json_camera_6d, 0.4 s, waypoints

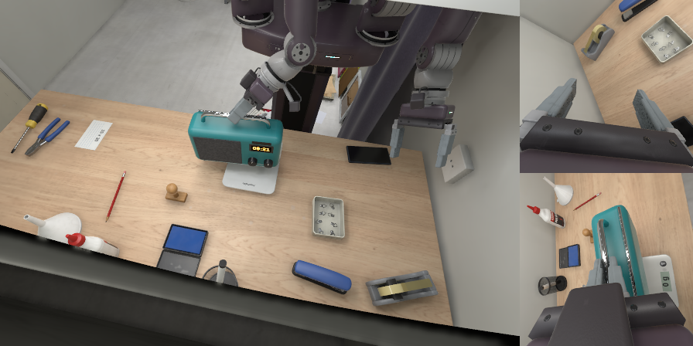R -65 -149 641, -67 53 52, 10 -63 77, 12. L 378 -39 596, -1 95 31, -56 -26 79, 94. Camera 711, 3 -51 -86
{"right": {"position": [-0.065, -0.149, 0.641], "rotation": [-0.737, -0.565, -0.371, 0.097, -0.632, 0.769], "gripper": 0.012}, "left": {"position": [0.378, -0.039, 0.596], "rotation": [-0.827, 0.169, -0.537, -0.563, -0.259, 0.785], "gripper": 0.094}}

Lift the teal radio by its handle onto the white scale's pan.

{"right": {"position": [-0.017, -0.129, 0.644], "rotation": [-0.723, -0.604, -0.335, 0.151, -0.612, 0.776], "gripper": 0.000}, "left": {"position": [0.379, -0.039, 0.596], "rotation": [-0.827, 0.168, -0.537, -0.563, -0.260, 0.785], "gripper": 0.094}}
